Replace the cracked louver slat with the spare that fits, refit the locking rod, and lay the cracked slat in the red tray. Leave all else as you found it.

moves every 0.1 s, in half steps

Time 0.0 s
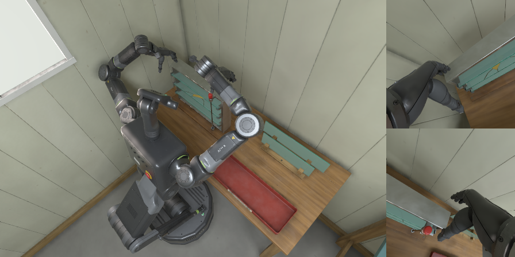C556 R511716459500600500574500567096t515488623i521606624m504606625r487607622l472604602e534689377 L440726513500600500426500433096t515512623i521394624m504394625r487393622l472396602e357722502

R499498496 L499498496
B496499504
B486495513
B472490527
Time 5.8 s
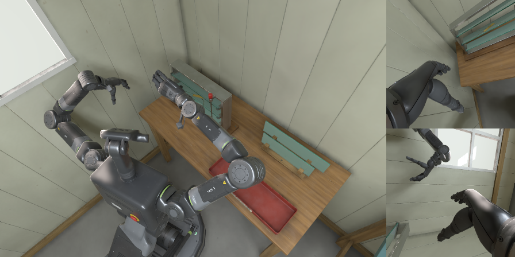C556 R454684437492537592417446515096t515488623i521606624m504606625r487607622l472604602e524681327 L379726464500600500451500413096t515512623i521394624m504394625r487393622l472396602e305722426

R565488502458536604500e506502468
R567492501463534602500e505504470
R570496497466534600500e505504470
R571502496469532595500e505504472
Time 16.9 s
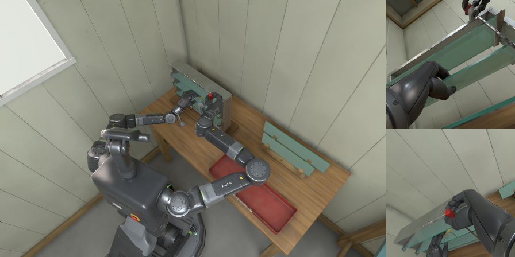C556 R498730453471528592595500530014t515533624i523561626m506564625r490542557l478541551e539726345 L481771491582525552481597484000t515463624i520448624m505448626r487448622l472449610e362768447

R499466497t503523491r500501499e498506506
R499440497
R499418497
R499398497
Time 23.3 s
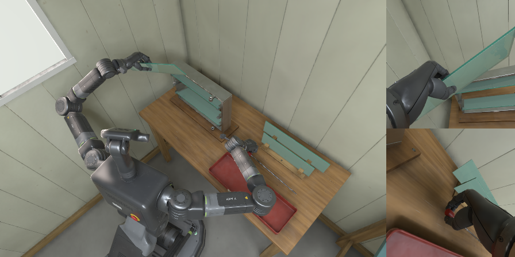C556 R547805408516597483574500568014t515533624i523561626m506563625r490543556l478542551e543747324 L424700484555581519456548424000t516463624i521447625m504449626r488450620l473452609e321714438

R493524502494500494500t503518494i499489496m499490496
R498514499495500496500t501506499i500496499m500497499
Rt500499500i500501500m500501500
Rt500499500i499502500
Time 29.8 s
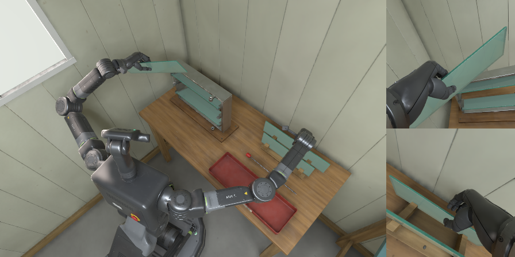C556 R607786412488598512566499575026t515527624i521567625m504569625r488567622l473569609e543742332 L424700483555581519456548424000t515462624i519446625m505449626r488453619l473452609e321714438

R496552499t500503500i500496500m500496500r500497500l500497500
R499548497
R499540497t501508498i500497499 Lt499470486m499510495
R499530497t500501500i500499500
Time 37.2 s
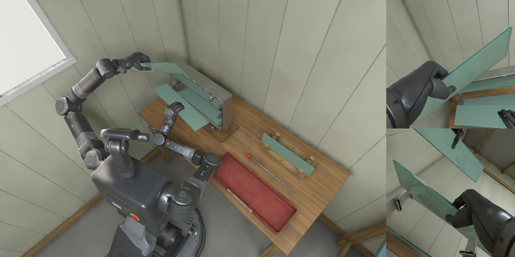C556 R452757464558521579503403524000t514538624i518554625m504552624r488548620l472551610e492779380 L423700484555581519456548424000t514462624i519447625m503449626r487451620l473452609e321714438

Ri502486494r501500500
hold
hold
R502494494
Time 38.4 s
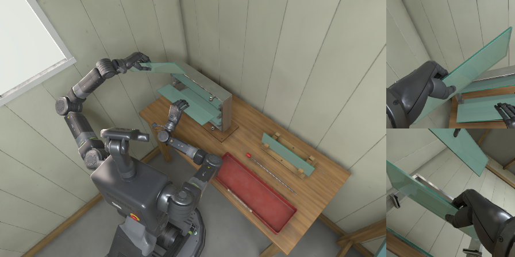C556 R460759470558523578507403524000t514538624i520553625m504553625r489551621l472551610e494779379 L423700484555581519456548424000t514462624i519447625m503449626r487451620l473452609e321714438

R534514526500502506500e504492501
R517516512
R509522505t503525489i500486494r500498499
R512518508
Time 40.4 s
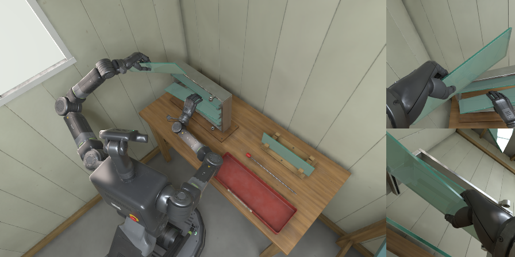C556 R477769488557525579510403523000t516538624i521553625m504552624r488551621l472551610e495777380 L424701484555581519456548424000t514462624i519447625m503449626r487451620l473452609e321714439

hold
hold
R506500500
R504500495
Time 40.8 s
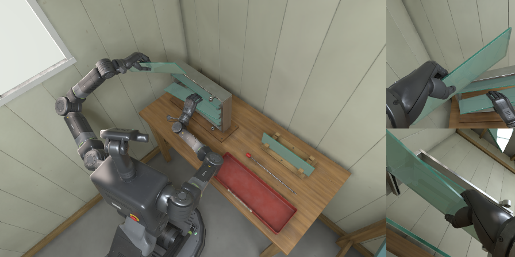C556 R477769488557524579509403523000t516538624i521553625m504552624r488551621l472551610e495776380 L423700484555581519456548424000t514462624i519447625m503449626r487451620l473452609e321714438

R502502494497502501500
R501502496496500501500
R501500496
hold
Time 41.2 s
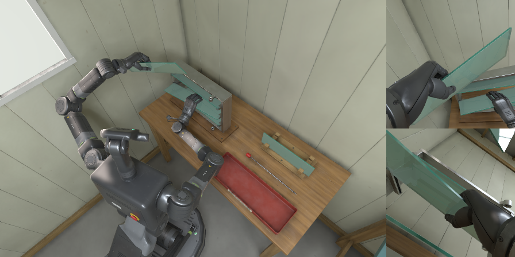C556 R477769488556526578510404525000t516538624i521554625m504552624r488551621l472551610e496777380 L423700484555581519456548424000t514462624i519447625m503449626r487451620l473452609e321714438

hold
hold
hold
R501500496497504501500
R501500496497508501500
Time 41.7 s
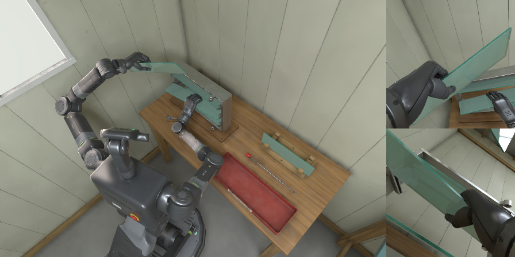C556 R477770488557527578510404526000t516539624i521554625m504553624r488551621l472551610e495777380 L423700484555581519456548424000t514462624i519447625m503449626r488451620l473452609e321714438

R501500496497510501500t501523490i498485494
R503502497496510499500
R503502497496510499500e486492512
R505502497496512499500
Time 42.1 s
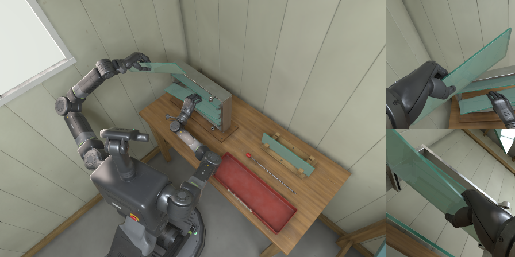C556 R476770488562528574511404527000t516539624i519555625m504554624r488552622l472551610e492776381 L423700484555581519456548424000t514462624i519447625m503449626r487451620l473452609e321714438

R506502500496514499500e482486517
R508502501496514499500
R508502501499514497500e482484517
R510502501499512497500e484482516
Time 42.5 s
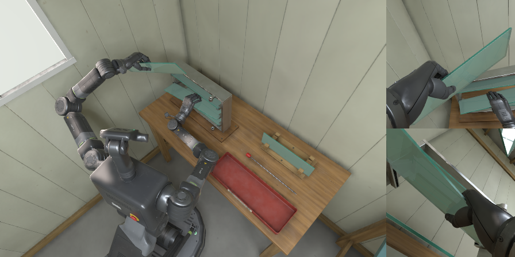C556 R476770488568528568512405528000t516539623i519555625m504554625r488552622l472551610e489774384 L423700483555581519456548424000t514462624i519447625m503449626r487451620l473452609e321714438

R510502501498508499500e488488511
Re492496506
hold
hold
Rt501522491m501493497 Lt501470486r500502499
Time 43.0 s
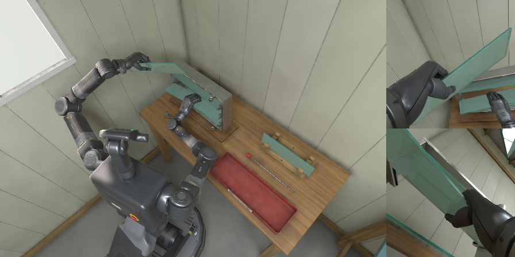C556 R476770487569529566513405528000t516539624i519554625m504553625r488552622l472551610e489772385 L423700483555581519456548424000t514462624i519447625m503449626r487451620l473452609e321714438

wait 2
R505500497
R500498494498504499500
R493496489498506499500
R488494484498508499500
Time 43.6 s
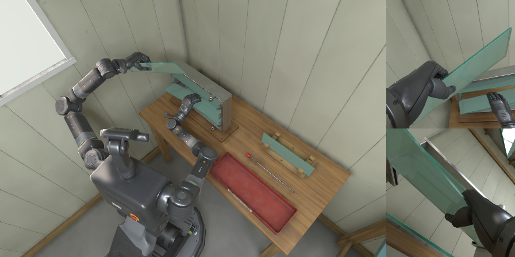C556 R476770487570529565513405529000t516539624i519555625m505554625r488552622l472551610e488772386 L424701484555581519456548424000t514462624i519447625m503449626r487451620l473452609e321714438

R483492480498508499500t500521491m500492496
R481492479499508497500
R483492482499510497500
R486494485
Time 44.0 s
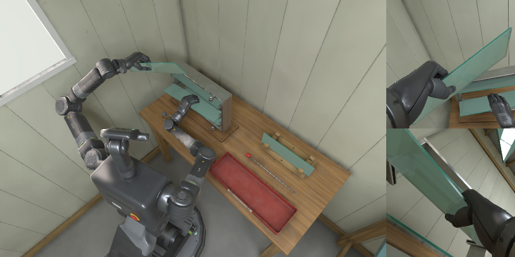C556 R474769484574529560514405529000t516539624i519554625m505553625r488552622l472551610e486773386 L423700484555581519456548424000t514462624i519447625m503449626r487451620l473452609e321714438

R491494489500506500500
hold
Rt501524490i501487495r500498499
hold
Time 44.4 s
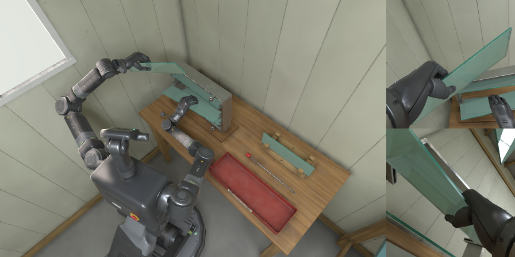C556 R473769483576530558514405529000t516537624i519553625m505552625r488551621l472551610e484773386 L423700484555581519456548424000t514462624i519447625m503449626r487451620l473452609e321714438

hold
Ri499489495
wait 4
R499496497
Rt500525489r500499500
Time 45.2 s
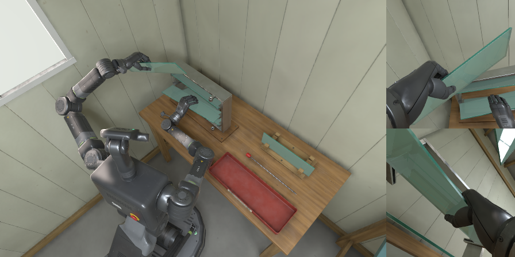C556 R473768483576529558514405529000t516537624i520553625m505552624r488550621l472551610e484773387 L423700484555581519456548424000t514462624i519447625m503449626r487451620l473452609e321714438

hold
hold
R499492496499500502500e500490506
R501488498499502504500e501484509
R503486499499502504500e499480510
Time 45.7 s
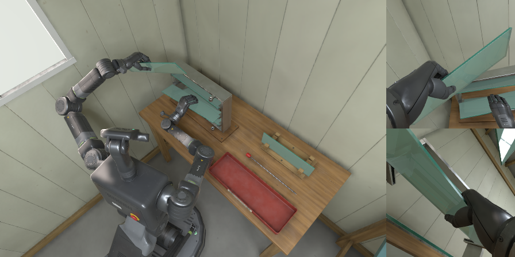C556 R473768483575531558516406530000t516537624i520553625m505552624r488550621l472551610e485771387 L423700484555581519456548424000t514462624i519447625m503449626r487451620l473452609e321714438

R504492501499504504500e493484510
R504494501499506502500e489488509
R504498501e485494508
R504496501500504500500e491496503
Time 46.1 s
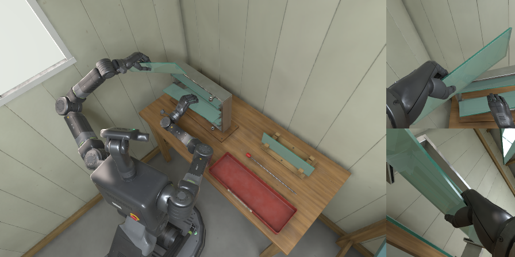C556 R473768484577532556518406530000t516537624i520553625m505552624r488550621l472551610e484769389 L423700484555581519456548424000t514462624i519447625m503449626r487451620l473452609e321714438

hold
hold
hold
hold
R501494496499500502500
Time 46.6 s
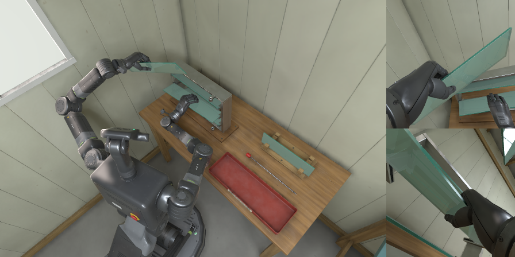C556 R474768484577532555518406530000t516537624i520553625m505552624r488550621l472551610e483769389 L423700484555581519456548424000t514462624i519447625m503449626r487451620l473452609e321714438

R501494496497500503500
R503496497497502503500
R505498497497504503500
R506498502497506501500
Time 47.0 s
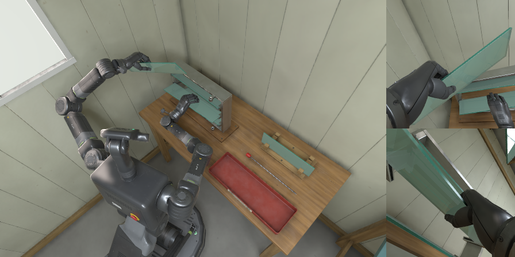C556 R474768485577535553520407531000t516537624i520553625m505552624r488550621l472551610e483769389 L423700484555581519456548424000t514462624i519447625m503449626r487451620l473452609e321714438

R507498504496506501500
R508498507498506499500
R509498505498506499500
hold
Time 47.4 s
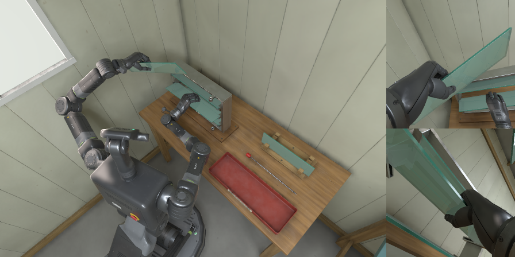C556 R476769486580535549520407532000t516537624i520553625m505552624r488550621l472551610e480768390 L423700484555581519456548424000t514462624i519447625m503449626r487451620l473452609e321714438

hold
R499496496
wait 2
R506498506499504502500
R516502516497506501500
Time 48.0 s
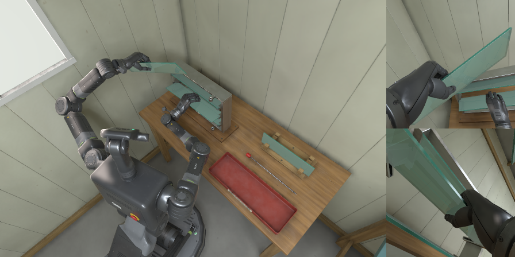C556 R476769487580535548521408532000t516537624i520553625m505552624r488550621l472551610e479768391 L423700484555581519456548424000t514462624i519447625m503449626r487451620l473452609e321714438

R528506524496506501500
R533508528497504501500
R535508528 Lt500470486m502510495
R532508525i500488495m500493496
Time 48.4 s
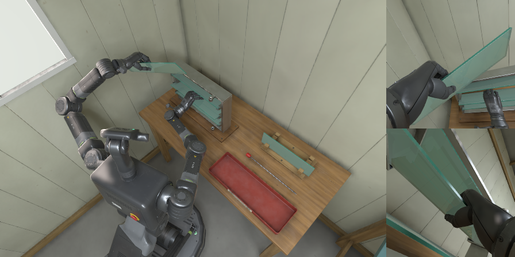C556 R483771493582536545522408533000t516537624i520553625m505552624r488550621l472551610e475766392 L423700484555581519456548424000t514462624i519447625m503449626r487451620l473452609e321714438

R525506519
R519504512
R511500506
Ri498489496
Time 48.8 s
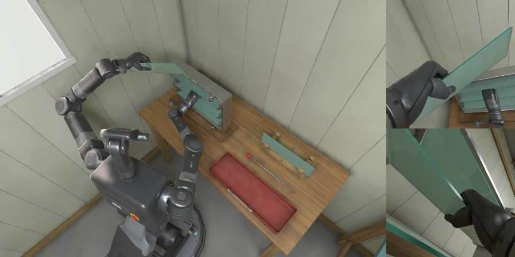C556 R487773497582536545522408533000t516537624i522553625m505552624r488550621l472551610e472765393 L423700484555581519456548424000t514462624i519447625m504449626r487451620l473452609e321714438

hold
hold
R503498499i499488495
R506498500499498502500
R508498501
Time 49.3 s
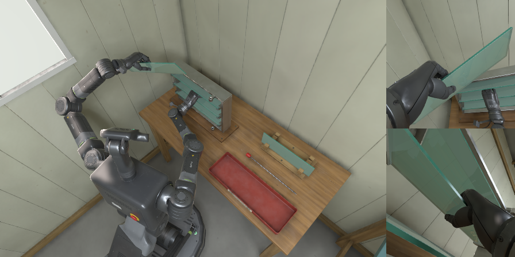C556 R487773497581536546522408533000t516537624i520553625m505552624r488550621l472551610e472765393 L423700483555581519456548424000t514462624i519447625m504449626r487451620l473452609e321714438

hold
R508500501
hold
hold
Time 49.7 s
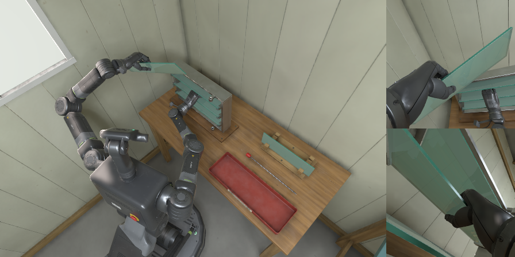C556 R487773497581536547522408533000t516537624i520553625m505552624r488550621l472551610e472765393 L423700483555581519456548424000t514462624i519447625m504449626r487451620l473452609e321714438

R508502501t500519493i500491496m500495497r499500500
Rt500506498i500497499m500498499r499500500
Rt500499500i500501500m500501500r500501500l500501500
Rt500499500m500501500r500501500l500502500
Rt500498500i500502500m500502500r500502500l500503500
Rt500498500i500502500m500502500r500503500l500503500
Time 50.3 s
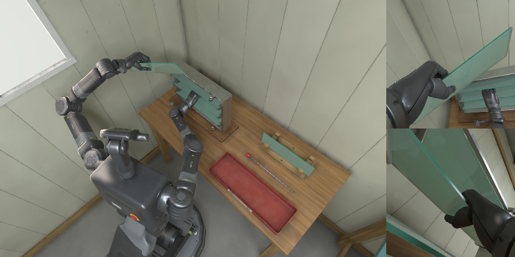C556 R488773498581536546522408533004t516535624i521555626m505554624r487551621l472553610e472765393 L423701484555581519456548424000t514462624i519447625m504449626r487451620l473452609e321714438

Rt500494500i500507500m500507501r501508500l499507500
R503498497500500500500t500492500i500510500m500510501l501509500
Ri500507500r500509500l500509500
Rt499498500r500507500l500507500
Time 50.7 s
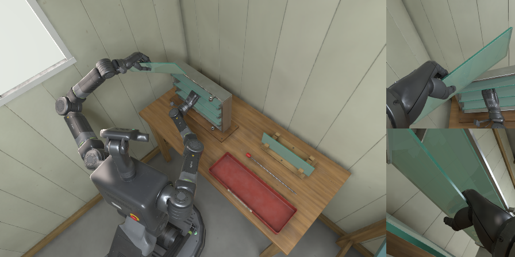C556 R488773498581536546522408533020t516528624i521564626m505563625r488560621l472562610e472765393 L423700484555581519456548424000t514462624i519447625m504449626r487451620l473452609e321714438

R502496494i500501500m499502500r499506500l500506500
R492494487t500498500i500503500m499504500r500506500l501507500
R480492477
R460484460
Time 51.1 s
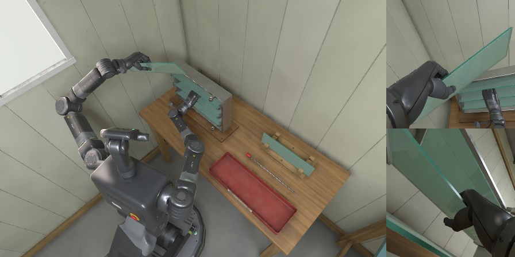C556 R486773496581537546522408533024t515527624i521567626m504567625r488567621l473569610e474766393 L423701484555581519456548424000t514462624i519447625m504449626r487451620l473452609e321714438

R448476447t500499500e524510491
R433472434e520508492
R431470427503498499500
R442478412505488497500
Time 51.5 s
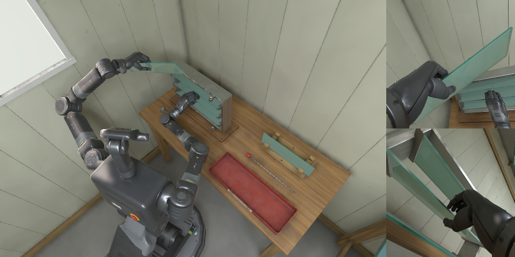C556 R473768484580536547522408533026t515526624i521567626m504568625r488568621l473570610e479768390 L423700484555581519456548424000t514462624i519447625m504449626r487451620l473452609e321714438

R466488405508480494500
R488498408510476495500e581524459
R499502420510476495500e571524456
R501502439508480496500e551526458
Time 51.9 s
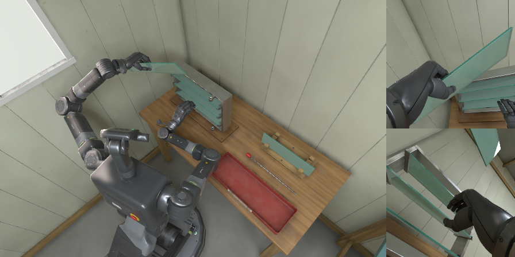C556 R468767467573530562514406530026t515526624i521567626m504568625r488568621l473570610e494774382 L424700484555581519456548424000t514462624i519447625m504449626r487451620l473452609e321714438

R498502460506486496500e529524467
R499498479505492497500e514514483
hold
hold
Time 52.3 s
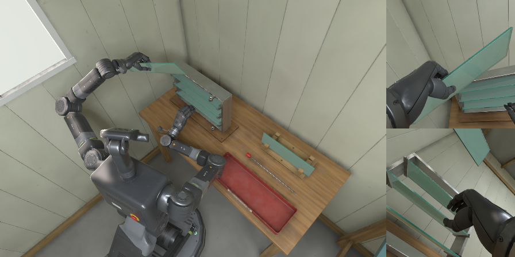C556 R468768462569527568510405528026t515526624i521567626m504568625r488568621l473570610e499777378 L423701484555581519456548424000t514462624i519447625m504449626r487451620l473452609e321714438

hold
Ri500501500
Rt500496501i501506501m500502501r500499500
Rt499485502i501517502m501512502r500488493l501494498
Rt500472501i502530501m501526502r501475476l504479488
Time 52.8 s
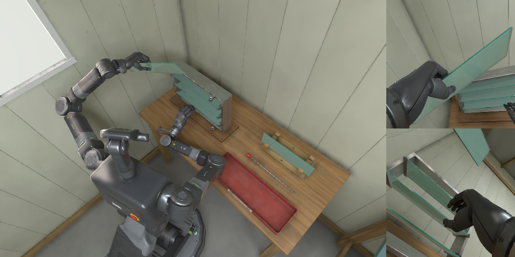C556 R468768462569527567510405528035t515522625i521574627m504571626r488565620l473569609e499777378 L423700484555581519456548424000t514462624i519447625m504449626r487451620l473452609e321714438

Rt500468498i502530498m502531500r502473455l507469470
Rt501475496m502527498r502484457l505477459 Lt501471486m501511494
Ri501510497r501496472l502489465
Ri501506498l500499479
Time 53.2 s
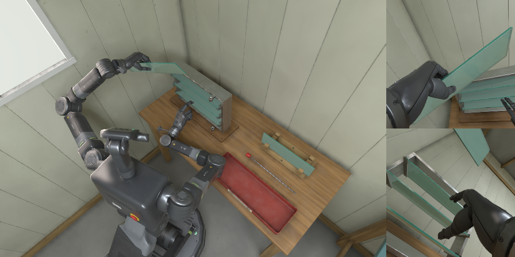C556 R468768462569527567510405528096t515490623i523601626m506604626r490539572l479539569e499777378 L423700484555581519456548424000t514462624i519447625m503449626r487451620l473452609e321714438

Rt500498500r500500498
Rm500501500r500500498l500501497
Rr500500498l500500498
Rr500500498
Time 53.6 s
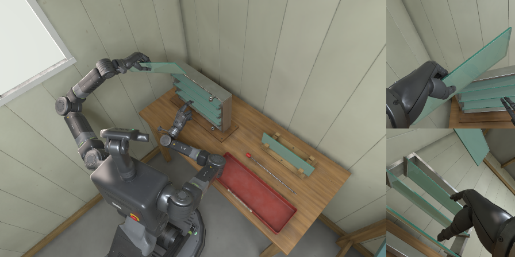C556 R468768462569527567510405528096t515488623i524604625m506606625r490539568l479539560e499777378 L423700484555581519456548424000t514462624i519447625m503449626r487451620l473452609e321714438

Rr500500498
R505498491497500501500t500510502i500495501m500494500r500501498
R512502481493500502500t500512502i500489501m500489500
R525506468488500505500t500511501i500490500m500488500
R536510453481500507500t500511500m500488500
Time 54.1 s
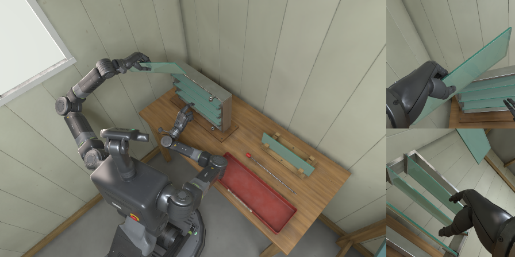C556 R470769459568531566511406533081t515499625i524593627m506597625r490540566l478539559e502778375 L423700484555581519456548424000t514462624i519447625m503449626r487451620l473452609e321714438

R547514439474500508500t500509500i500494499m500488500
R555518427468498509500t500510500i500490500m500488500e553522435
R559520422466498508500t500511500i500489500m500488500e555518427
R562522419465500510500t500510500i500489500m500488500e559506429
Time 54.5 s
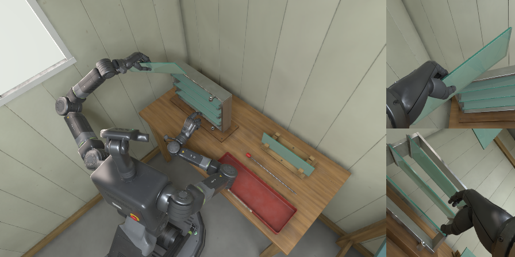C556 R481773445565549558516416552058t515510625i524584626m506582625r490540566l478539559e513781363 L423700484555581519456548424000t514462624i519447625m503449626r487451620l473452609e321714438

R563520422467500510500t500509500i500489500m500489500e558490432
R564520424465500512500t500509500i500493500m500495500e556486430
R567518429464502514500t500502500i500494500m500496500e554482431
R571516437466504514500t500503500e551476434
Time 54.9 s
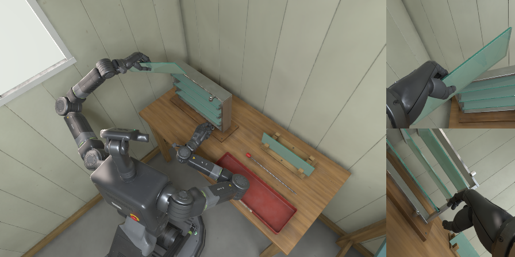C556 R494778429560567544523433571038t515520625i524573626m506573625r490540566l478539559e524778348 L423700484555581519456548424000t514462624i519447625m503449626r487451620l473452609e320714438

R577514449469506517500t500502499i500497499m500497499e547470438
R582512461470508520500t500509498i500495499m500495499r500500498l500501498e540466441
R582508474472510521500t500502500i500499500m500499500r499500500l501500500e535464450
R584506481474512523500m500501500r500500501e530458459
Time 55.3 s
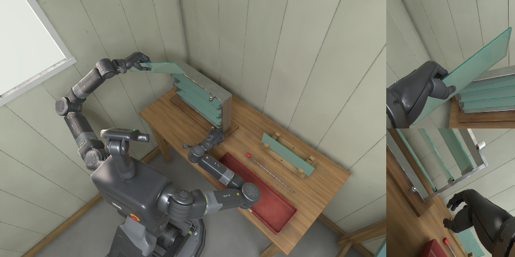C556 R509782420552582525534454582028t515525624i524569625m506568625r490540565l478539558e533772336 L423700484555581519456548424000t514462624i519447625m503449626r487451620l473452609e321714438

R586504488474514523500m500503501r500500501l500500501e529454467
R585504490474514523500i500501500e523458474
R585504490476514524500
R584504487476514524500
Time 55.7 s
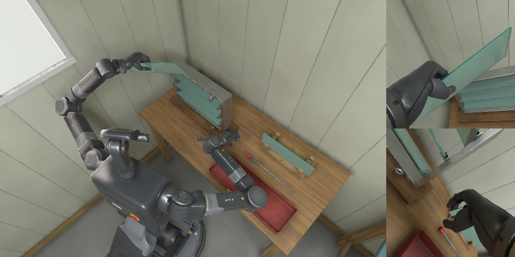C556 R527784417539592504548476584033t515523625i524570625m506571626r490540566l478539559e538764330 L423700484555581519456548424000t514462624i519447625m503449626r487451620l473452609e320714438

R581504488476512522500
R573504490479512520500
R555504493484510516500
R540502494490506511500
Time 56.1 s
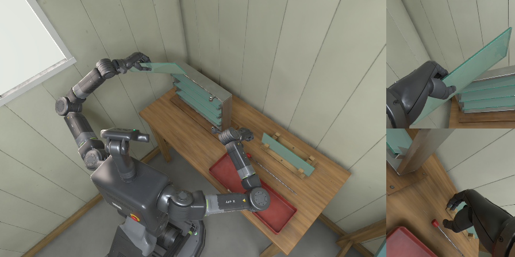C556 R541785415525596487557497582033t515523625i524571625m506571626r490540566l478539559e540760328 L424700484555581519456548424000t514462624i519447625m503449626r487451620l473452609e320714438

R523500495494502504500
R509498497497502501500
R501498498
hold
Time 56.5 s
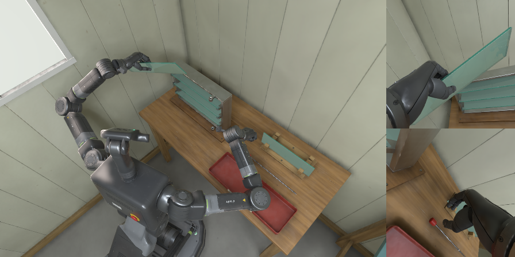C556 R544786414522596484558501581033t515523625i524571625m506571626r490540566l478539559e540759329 L423700483555581519456548424000t514462624i519447625m503449626r487451620l473452609e320714438

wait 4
R501498498
hold
R500498500
hold
hold
